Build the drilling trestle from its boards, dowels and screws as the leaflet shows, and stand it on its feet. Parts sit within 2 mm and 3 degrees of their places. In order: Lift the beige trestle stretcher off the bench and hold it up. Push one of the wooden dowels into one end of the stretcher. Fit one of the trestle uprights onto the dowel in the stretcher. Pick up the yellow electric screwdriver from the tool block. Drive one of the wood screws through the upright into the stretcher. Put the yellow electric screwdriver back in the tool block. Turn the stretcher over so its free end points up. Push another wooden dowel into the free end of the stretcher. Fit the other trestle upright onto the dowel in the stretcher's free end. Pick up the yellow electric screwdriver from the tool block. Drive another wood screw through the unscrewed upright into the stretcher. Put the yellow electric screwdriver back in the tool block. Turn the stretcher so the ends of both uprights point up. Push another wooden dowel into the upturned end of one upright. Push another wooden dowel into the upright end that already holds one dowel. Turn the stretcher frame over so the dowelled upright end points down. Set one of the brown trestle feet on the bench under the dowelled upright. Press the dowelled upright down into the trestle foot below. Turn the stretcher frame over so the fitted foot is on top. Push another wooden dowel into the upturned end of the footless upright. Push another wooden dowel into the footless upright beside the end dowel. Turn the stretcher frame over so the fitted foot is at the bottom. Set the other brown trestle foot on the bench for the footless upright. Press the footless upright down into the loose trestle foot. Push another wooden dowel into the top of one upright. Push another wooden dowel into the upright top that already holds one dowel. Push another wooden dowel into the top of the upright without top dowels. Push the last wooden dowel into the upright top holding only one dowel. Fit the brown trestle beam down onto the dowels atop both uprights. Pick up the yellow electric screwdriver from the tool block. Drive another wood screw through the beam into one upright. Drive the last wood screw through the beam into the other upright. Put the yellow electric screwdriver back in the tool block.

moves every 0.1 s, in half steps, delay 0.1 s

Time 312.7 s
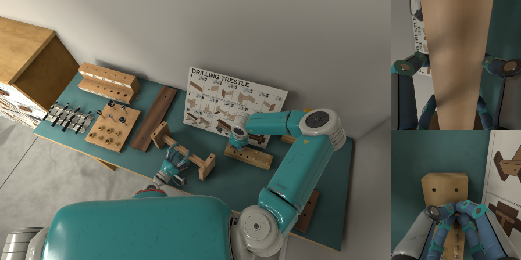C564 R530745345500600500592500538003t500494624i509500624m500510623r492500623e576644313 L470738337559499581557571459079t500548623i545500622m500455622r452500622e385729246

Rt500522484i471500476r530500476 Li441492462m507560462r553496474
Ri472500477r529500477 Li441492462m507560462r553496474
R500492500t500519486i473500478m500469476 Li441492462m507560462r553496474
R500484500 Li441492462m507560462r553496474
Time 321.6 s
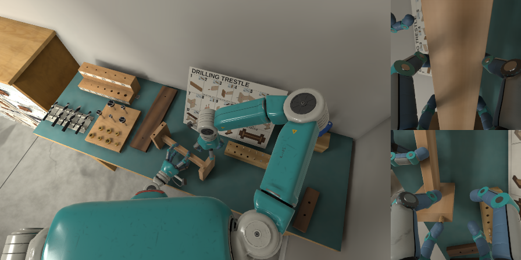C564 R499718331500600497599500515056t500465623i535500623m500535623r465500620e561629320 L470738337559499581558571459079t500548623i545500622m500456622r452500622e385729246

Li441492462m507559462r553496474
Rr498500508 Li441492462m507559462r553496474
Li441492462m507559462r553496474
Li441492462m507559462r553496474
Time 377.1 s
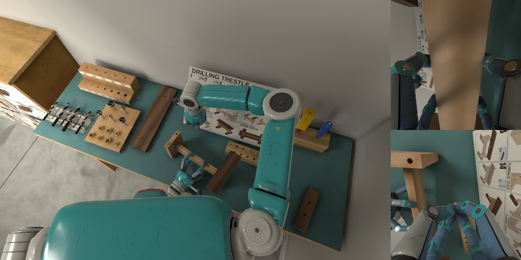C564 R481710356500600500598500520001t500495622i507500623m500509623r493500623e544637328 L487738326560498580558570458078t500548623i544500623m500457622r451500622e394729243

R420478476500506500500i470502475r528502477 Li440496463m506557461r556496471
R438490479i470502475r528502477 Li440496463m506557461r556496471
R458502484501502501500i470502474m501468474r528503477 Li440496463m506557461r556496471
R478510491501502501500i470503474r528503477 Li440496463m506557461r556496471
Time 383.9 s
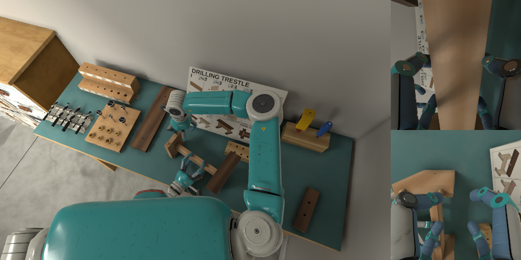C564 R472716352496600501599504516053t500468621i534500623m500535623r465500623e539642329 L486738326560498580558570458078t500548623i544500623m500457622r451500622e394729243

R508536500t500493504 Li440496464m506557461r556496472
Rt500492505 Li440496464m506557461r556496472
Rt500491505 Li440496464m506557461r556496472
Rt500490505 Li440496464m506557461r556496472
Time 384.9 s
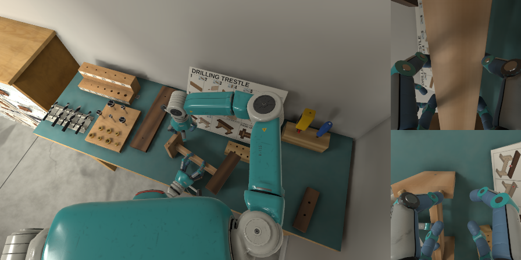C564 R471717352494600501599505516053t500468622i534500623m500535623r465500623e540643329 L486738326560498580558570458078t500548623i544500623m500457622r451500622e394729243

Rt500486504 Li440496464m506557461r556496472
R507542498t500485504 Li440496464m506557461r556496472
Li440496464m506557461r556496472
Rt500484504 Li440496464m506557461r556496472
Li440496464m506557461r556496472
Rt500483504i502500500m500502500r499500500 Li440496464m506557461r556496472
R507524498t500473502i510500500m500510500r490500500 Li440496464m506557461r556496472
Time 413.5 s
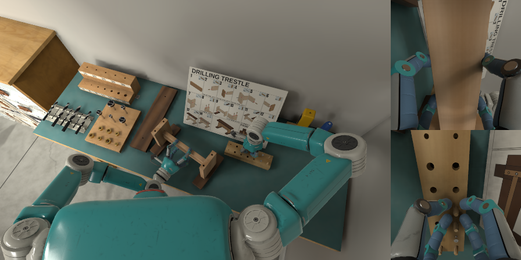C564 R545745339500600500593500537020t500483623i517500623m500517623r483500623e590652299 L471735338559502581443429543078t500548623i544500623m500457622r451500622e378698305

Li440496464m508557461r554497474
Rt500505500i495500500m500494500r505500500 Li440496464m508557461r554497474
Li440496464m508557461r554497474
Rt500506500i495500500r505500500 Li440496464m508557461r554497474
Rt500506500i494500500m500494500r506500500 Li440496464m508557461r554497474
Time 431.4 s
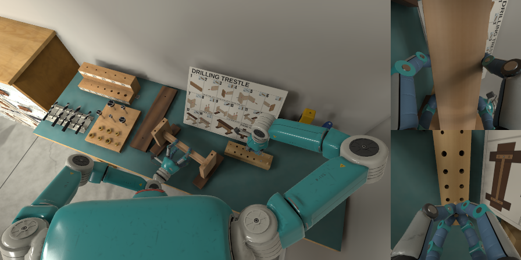C564 R543729335500600500594500534001t500493622i507500622m500508623r492500623e594643293 L471735338559502581443429542078t500548623i544500623m500457622r451500622e378697305

R437456483501510501500 Li440495464m508557461r554497474
R431448481500510500500 Li440495464m508557461r554497474
R433448482500510500500 Li440495464m508557461r554497474
R437452483500510500500 Li440495464m508557461r554497474
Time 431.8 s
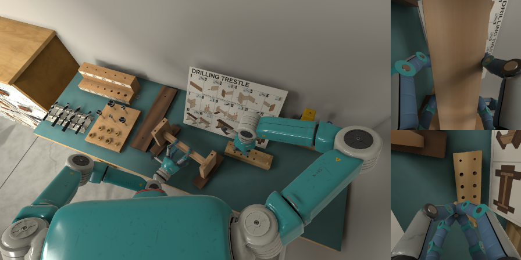C564 R529719331500600501596500527001t500493622i507500622m500508623r492500623e589640299 L471735338559502581443429542078t500548623i544500623m500457622r451500622e378697305

R443454483500508500500 Li440495464m508557461r554497474
R446456486500508500500 Li440495464m508557461r554497474
R447458484499508501500 Li440495464m508557461r554497474
R444456484500508500500 Li440495464m508557461r554497474
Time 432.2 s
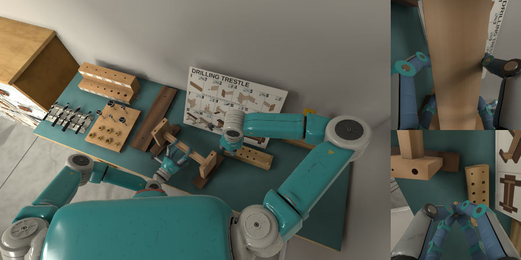C564 R517710328500600500598500520001t500493622i507500622m500508623r492500623e583637306 L472735338559502581443429543078t500548623i544500623m500457622r451500622e378697305

R443456483500508500500 Li440495464m508557461r554497474
R443460483500508500500e456480533 Li440495464m508557461r554497474
R453476487500508500500 Li440495464m508557461r554497474
R463490490500506500500 Li440495464m508557462r554497474
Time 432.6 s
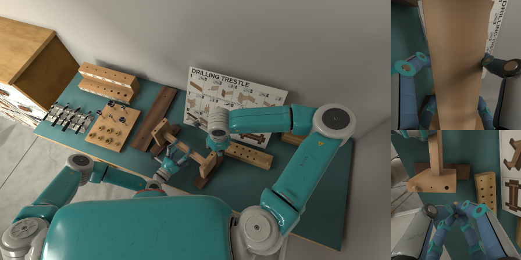C564 R506703325500600500599500515001t500493622i507500622m500508623r493500623e577634311 L471735338559502581443429542078t500548623i544500623m500457622r451500622e378697305

R478500494 Li440495464m508557461r554497474
R491506495 Li440495464m508557461r554497474
R498506496 Li440495464m508557461r554497474
R500502497501500501500 Li440495464m508557461r554497474
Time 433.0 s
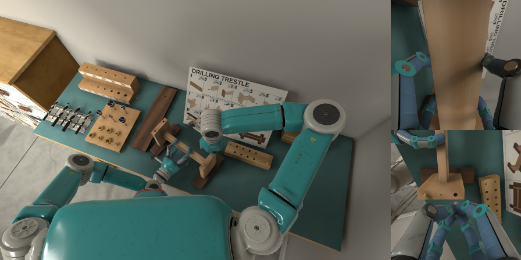C564 R502704324500600500599500513001t500493622i507500622m500508623r493500623e572635315 L471735338559502581443429543078t500548623i544500623m500457622r451500622e378697305

Li440495464m508557462r554497474
Li440495464m508557462r554497474
Li440495464m508557461r554497474
R501500499 Li440495464m508557461r554497474
R501504499 Li440495464m508557461r554497474
R500508497 Li440495464m508557462r554497474
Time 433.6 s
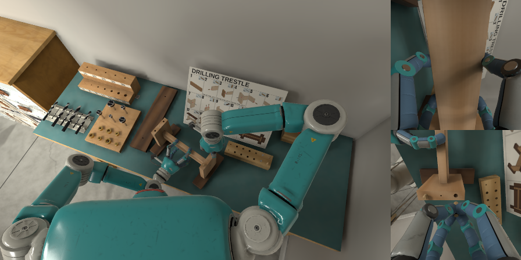C564 R502704324500600501599500513001t500493622i507500622m500508623r493500623e572636315 L471735338559502581443429543078t500548623i544500623m500457622r451500622e378697305

R499508499i473500479m500470475 Li440495464m508557462r554497474
R499506499 Li440495464m508557462r554497474
R500506497 Li440495464m508557461r554497474
R500506497 Li440495464m508557461r554497474
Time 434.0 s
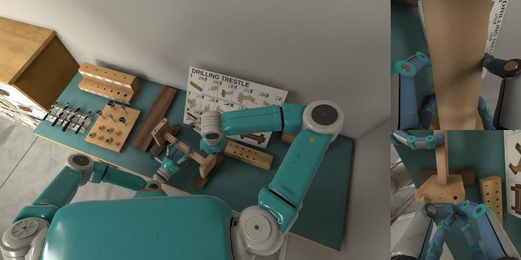C564 R502706324500600501599500513001t500493622i507500622m500508623r493500623e572637315 L471735338559502581443429543078t500548623i544500623m500457622r451500622e378697305

R500506497 Li440495464m508557461r554497474
R501506499 Li440495464m508557462r554497474
R501506499 Li440495464m508557462r554497474
R500508497 Li440495464m508557462r554497474
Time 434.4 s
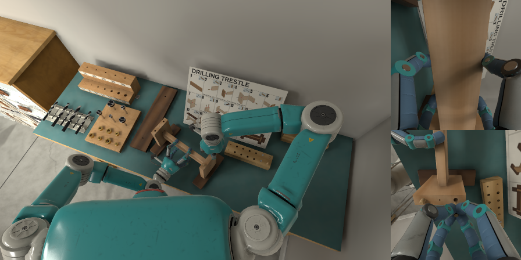C564 R502708324500600501599500513001t500493622i507500622m500508623r493500623e572638316 L471735338559502581443429543078t500548623i544500623m500457622r451500622e378697305

R500508497 Li440495464m508557461r554497474
R500508497 Li440495464m508557461r554497474
R500510497 Li440495464m508557462r554497474
R499510499 Li440495464m508557462r554497474
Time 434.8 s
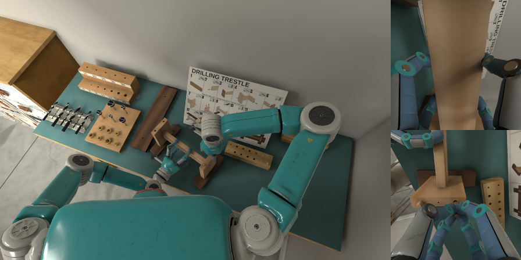C564 R502711324500600501599500513001t500493622i507500622m500508623r493500623e572640316 L471735338559502581443429543078t500548623i544500623m500457622r451500622e378697305

R501508499 Li440495464m508557461r554497474
R501512499 Li440495464m508557461r554497474
R501514499 Li440495464m508557461r554497474
R501498499 Li440495464m508557462r554497474
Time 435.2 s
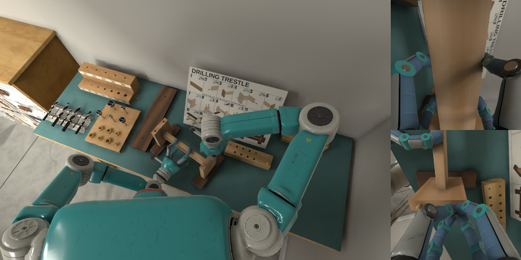C564 R501712325499600501599500513001t500493622i507500622m500508623r493500622e571641316 L471735338559502581443429542078t500548623i544500623m500457622r451500622e378697305

Li440495464m508557462r554497474
Li440495464m508557462r554497474
Li440495464m508557461r554497474
Li440495464m508558461r554497474
Li440495464m508557461r554497474
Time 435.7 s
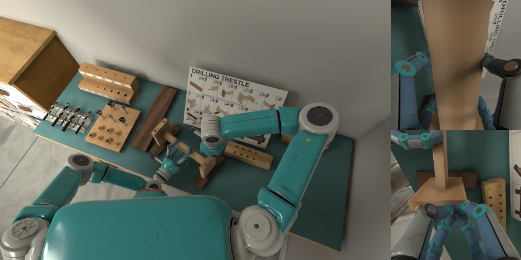C564 R501712325500600501599500513002t500492623i508500623m500508623r492500623e571641316 L471735338559502581443429542078t500548623i544500623m500457622r451500622e378697305

Rt500518488i475500481m500473479r526500480 Li440495464m508557461r554497474
Rt500509495i488500493m500486492r513500492 Li440495464m508558461r554497474
Rt500499500i501500500m500501500r499500500 Li440495464m508557462r554497474
Rt500498500i502500500m500502500r498500500 Li440495464m508557462r554497474
Rt500497500i503500500m500503500r497500500 Li440495464m508558461r554497474
R501496496t500497499i503500499m500503499r497500499 Li440495464m508557461r554497474
R500494497t500490500i510500500m500509500r490500500 Li440495464m508557461r554497474
R500486497t500482500i518500500m500517500r483500500 Li440495464m508557462r554497474
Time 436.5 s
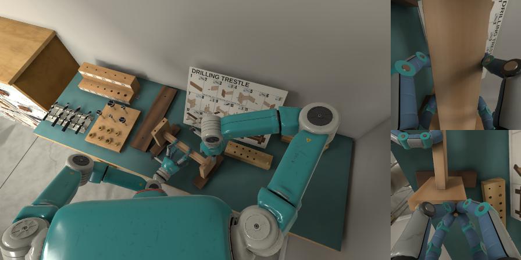C564 R502712324500600501599500513009t500489623i512500622m500511623r489500622e572640316 L471735338559502581443429542078t500548623i544500623m500457622r451500622e378697305

R500478497t500478501i522500501m500523501r477500501 Li440495464m508557462r554497474
R499474501 Li440495464m508557462r554497474
R499476507t500491500 Li440495464m508558461r554497474
R498484514i505500500 Li440495464m508558461r554497474
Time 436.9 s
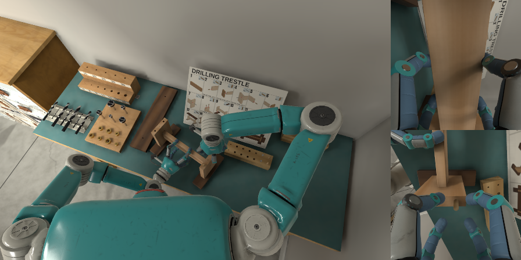C564 R502708325500600501599500513051t500467624i532500623m500532623r468500623e572638316 L471735338559502581443429542078t500548623i544500623m500457622r451500622e378697305

R497492521 Li440495464m508558461r554497474
R497496524 Li440495464m508558461r554497474
R497496524 Li440495464m508558461r554497474
R497498521 Li440495464m508558461r554497474
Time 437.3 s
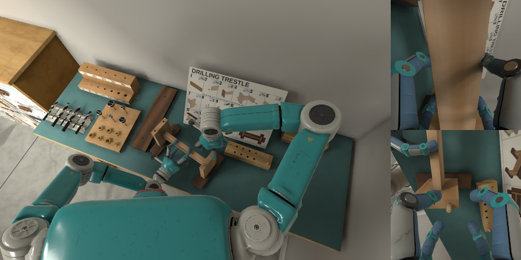C564 R501707330500600501599500513056t500465623i535500623m500535623r465500623e571638316 L471735338559502581443429542078t500548623i544500623m500457622r451500622e378697305

R498500514 Li440495464m508558461r554497474
R497500506 Li440495464m508558461r554497474
Li440495464m508558461r554497474
R501498499 Li440495464m508558461r554497474
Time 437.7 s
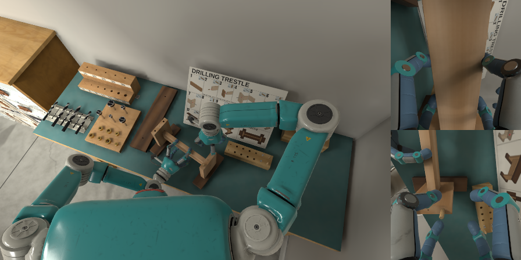C564 R500707333500600501599500513056t500465623i535500623m500535623r465500623e570638317 L471735338559502581443429542078t500548623i544500623m500457622r451500622e378697305

Li440495464m508558461r554497474
Li440495464m508558461r554497474
Li440495464m508558461r554497474
R500498497 Li440495464m508558461r554497474
R499504499 Li440495464m508558461r554497474
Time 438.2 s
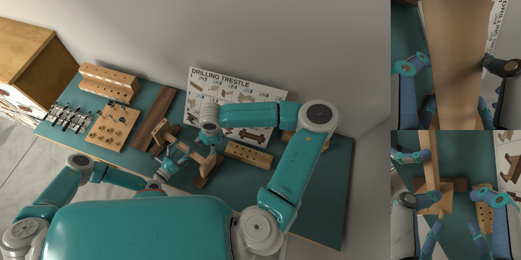C564 R501707333500600501599500513056t500465623i535500623m500535623r465500623e570638317 L471735338559502581443429542078t500548623i544500623m500457622r451500622e378697305

R497508497 Li440495464m508558461r554497474
R499510499 Li440495464m508558461r554497474
R500512497 Li440495464m508558461r554497474
R500516497 Li440495464m508558461r554497474
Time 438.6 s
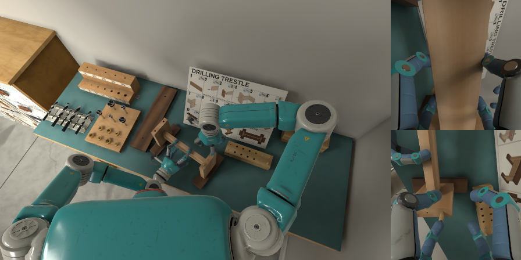C564 R500709333500600501599500513056t500465623i535500623m500535623r465500623e570639317 L471735338559502581443429542078t500548623i544500623m500457622r451500622e378697305

R501522499 Li440495464m508558461r554497474
R500526500r499500502 Li440495464m508558461r554497474
R500528500r499500503 Li440495464m508558461r554497474
R500530500 Li440495464m508558461r554497474
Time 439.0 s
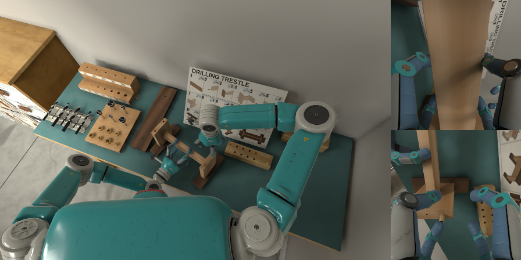C564 R500711333500600499599500513056t500465623i535500623m500535623r466500620e569641317 L471735338559502581443429542078t500548623i544500623m500457622r451500622e378697305

R500532500r498500505 Li440495464m508558461r554497474
R501534501 Li440495464m508558461r554497474
R500532503r497500507 Li440495464m508558461r554497474
Rr496500507 Li440495464m508558461r554497474
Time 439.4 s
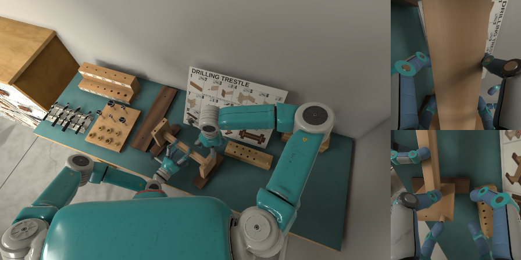C564 R500712333500600498599500514056t500465623i535500623m500535623r466500619e569642318 L471735338558502581443429542078t500548623i544500623m500457622r451500622e378697305

R501530501 Li440495464m508558461r554497474
Rr495500508 Li440495464m508558461r554497474
Li440495464m508558461r554497474
Rr494500508 Li440495464m508558461r554497474
R501532501 Li440495464m508558461r554497474
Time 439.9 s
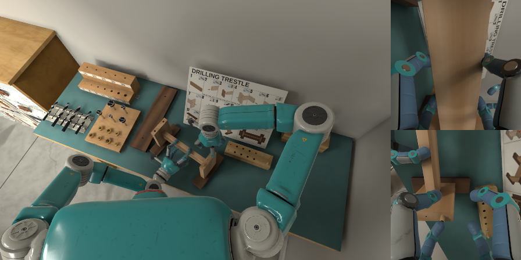C564 R500712332500600498599500514056t500465623i535500623m500535623r467500622e569642318 L471735338558502581443429542078t500548623i544500623m500457622r451500622e378697305

R501534501r493500507 Li440495464m508558461r554497474
R501536501 Li440495464m508558461r554497474
Li440495464m508558461r554497474
Rr492500506 Li440495464m508558461r554497474
Li440495464m508558461r554497474
Li440495464m508558461r554497474
Rr491500506 Li440495464m508558461r554497474
R501530501t500506500i494500500m500493500r503500504 Li440495464m508558461r554497474
R501510501t500512500i488500500m500487500r511500502 Li440495464m508558461r554497474
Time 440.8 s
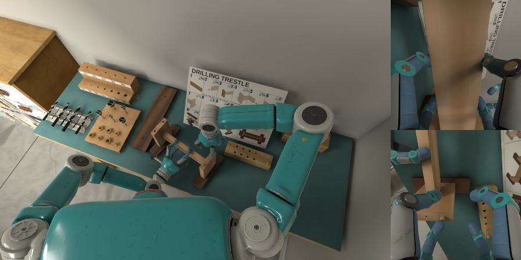C564 R500712333500600497599500514056t500465623i535500623m500535623r467500622e569642318 L471735338558502581443429542078t500548623i544500623m500457622r451500622e378698305

R501494501t500512500i488500500r512500501 Li440495464m508558461r554497474
R501488501t500512500i488500500m500487500r514500500 Li440495464m508557461r554497474
R501484501t500503499i495500499m500495498r507500497 Li440495464m508558461r554497474
R501474499t500516492i478500489m500477488r523500488 L501492499i440495464m508558462r554497474
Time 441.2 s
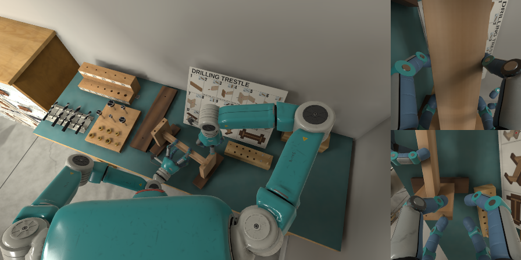C564 R500711333500600499599500513029t500479623i522500623m500522624r478500624e570641317 L471735338558502581443429542078t500548623i544500623m500457622r451500622e378698305

R506470497t500504500i495500500m500496500r504500500e505476494 L503486497i440495464m508558462r554497474
R518478495500498500500t500514494i481500491m500481491r519500491 L505482494i440495464m508558461r554497474
R535490491500496500500t500493504i508500505m500509505r492500505 L512480490i440495464m508558461r554497474
R548504489500494500500t500496502i505500503m500506503r494500503 L522484482i440495464m508558461r554497474
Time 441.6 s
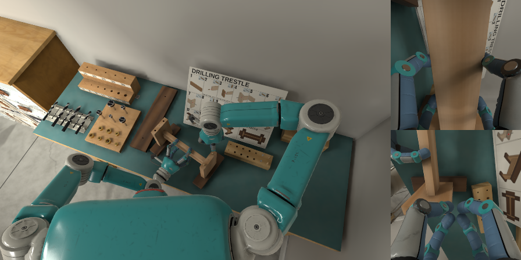C564 R503706333500600500599500514005t500489620i509500619m500508619r492500619e573637314 L472733338558502581443429542078t500548623i544500623m500457622r451500622e378697305

R555516490500494500500 L529488475i440495464m508558462r554497474
R563526487500492500500 L531492472i440495464m508558462r554497474
R574530487500492500500t500500501 L533494473500498500500i440495464m508558461r554497474
R588534483500490500500 L534494471i440495464m508558461r554497474
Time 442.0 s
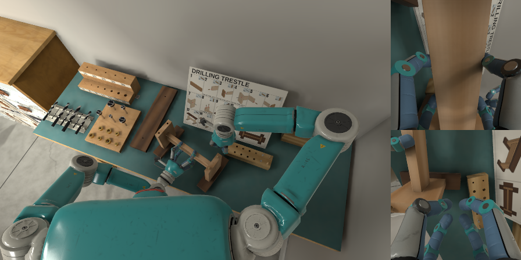C564 R516711331500600500598500519019t500483623i516500623m500516623r484500623e584638305 L478732333558502581443429542078t500548623i544500623m500457622r451500622e384700303

R597538483500488500500 L533494470i440495464m508558461r554497474
R598538481499488499500 L530494473499500499500i440495464m508558462r554497474
R597538483499490499500 L524496479i440495464m508558462r554497474
R598538484500490500500 L516494485i440495464m508558461r554497474e520504496
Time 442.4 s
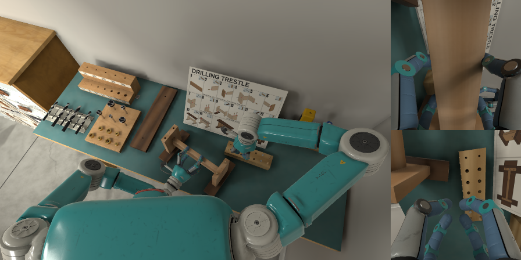C564 R537719327500600500596500527019t500484623i516500623m500516623r484500623e595638290 L485731327558502581443430543078t500548623i544500623m500457622r451500622e390703301

R596538484500488500500 L509496490i440495464m508558461r554497474e513500501
R586534486501488499500 Li440495464m508558461r554497474
R570528488501492499500 Li440495464m508558462r554497474
R549518491500494500500 Li440495464m508558462r554497474
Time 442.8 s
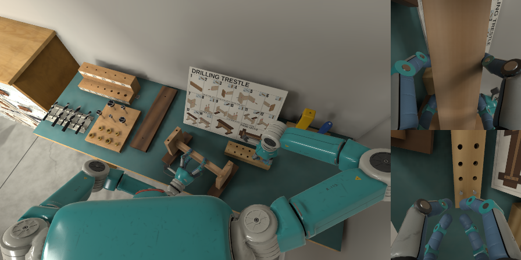C564 R557728324500600500594500535019t500484623i516500623m500516623r484500623e600637278 L487732326558502581443430543078t500548623i544500623m500457622r451500622e391703301

R528508493 Li440495464m508558461r554497474
R511502497 Li440495464m508558461r554497474
Li440495464m508558461r554497474
Li440495464m508558462r554497474
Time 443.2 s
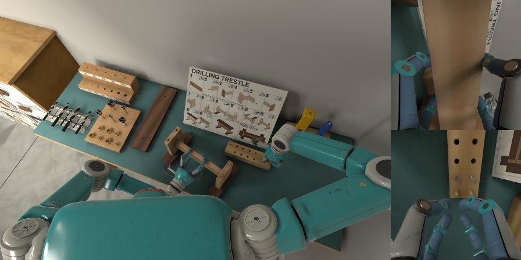C564 R563730323500600500593500537019t500484623i516500623m500516623r484500623e601637276 L487732326558502581443430543078t500548623i544500623m500457622r451500622e391703301

Li440495464m508558462r554497474
R500500500 Li440495464m508558461r554497474
R500512500 Li440495464m508558461r554497474
R500528500e495508517 Li440495464m508558461r554497474
R501542499e493518523 Li440495464m508558462r554497474
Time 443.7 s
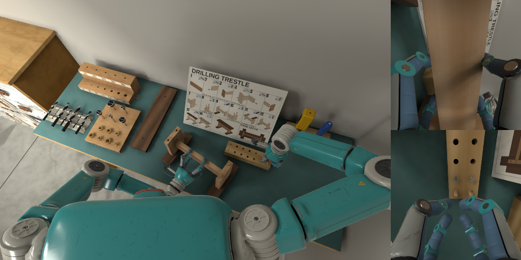C564 R563732324500600500593500537019t500484623i516500623m500516623r484500623e601638278 L487732326558502581443430543078t500548623i544500623m500457622r451500622e391703301

R500548500 Li440495464m508558462r554497474
R500544497 Li440495464m508558461r554497474
R500532497 Li440495464m508558461r554497474
R500520497 Li440495464m508558461r554497474
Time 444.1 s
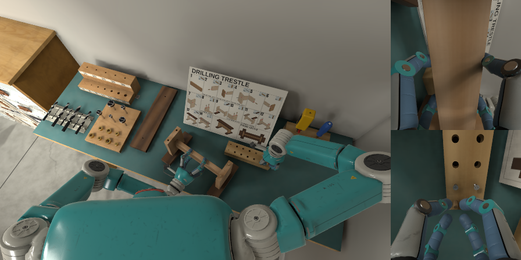C564 R563742324500600500593500537019t500484623i516500623m500516623r484500623e600642281 L487732326558503581443430543078t500548623i544500623m500457622r451500622e391703301

R500510497 Li440495464m508558462r554497474
R501502499 Li440495464m508558462r554497474
Li440495464m508558462r554497474
R499498499 Li440495464m508558461r554497474
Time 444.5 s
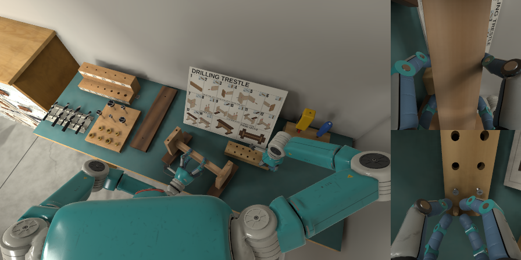C564 R563745324500600500593500537019t500484623i516500623m500516623r484500623e599644282 L487732326558502581443430543078t500548623i544500623m500457622r451500622e391703301

Li440495464m508558461r554497474
Rt500506499i496500500m500496500r504500500 Li440495464m508558461r554497474
Rt500506499 Li440495464m508558462r554497474
Rt500505500i496500500r505500500 Li440495464m508558462r554497474
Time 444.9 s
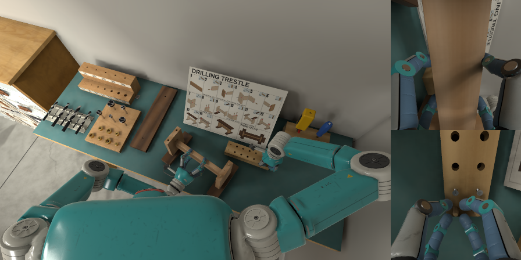C564 R563745324500600500593500537013t500487623i514500623m500514623r486500623e599645283 L487732326558502581443430543078t500548623i544500623m500457622r451500622e391703301

Rt500504500i495500500m500496500r505500500 Li440495464m508558462r554497474
Rt500504500i495500500m500496500r505500500 Li440495464m508558461r554497474
Rt500505500i495500500m500496500r505500500 Li440495464m508558461r554497474
Rt500504500i495500500m500495500r505500500 Li440495464m508558461r554497474
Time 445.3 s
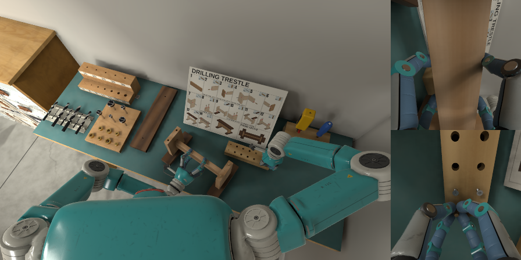C564 R563745324500600500593500537006t500491623i510500623m500511623r490500623e599645283 L487732326558502581443430543078t500548623i544500623m500457622r451500622e391703301

Rt500501500i497500499m500497499r503500499 Li440495464m508558462r554497474
Rt500509494i485500491m500485491r515500490 Li440495464m508558462r554497474
Rt500517487i475500481m500475481r525500480 Li440495464m508558462r554497474
Rt500521484i471500475m500471476r530500475 Li440495464m508558461r554497474
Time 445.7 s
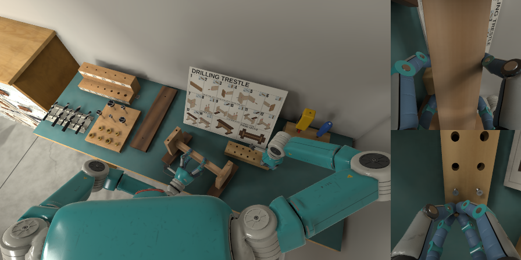C564 R563745324500600500593500537002t500493622i508500623m500509623r492500623e599644283 L487732326558502581443430543078t500548623i544500623m500457622r451500622e391703301

Ri472500476r528500477 Li440495464m508558461r554497474
R501496499t500518487i472500477 Li440495464m508558461r554497474
R501490499i473500478 Li440495464m508558462r554497474
R501482499m500471477 Li440495464m508558462r554497474
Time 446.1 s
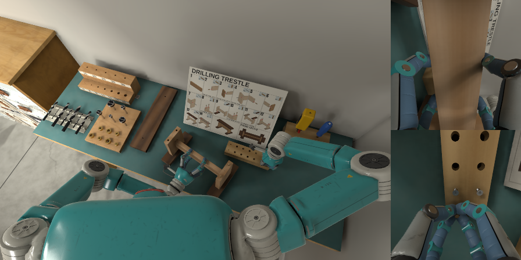C564 R563744324500600500593500537001t500494622i507500622m500509623r493500622e600644282 L487732326558502581443430543078t500548623i544500623m500457622r451500622e391703301

R500470497 Li440495463m508558461r554497474
R499458499 Li440495464m508558461r554497474
R499450499 Li440495464m508558461r554497474
R490448499 Li440495464m508558462r554497474
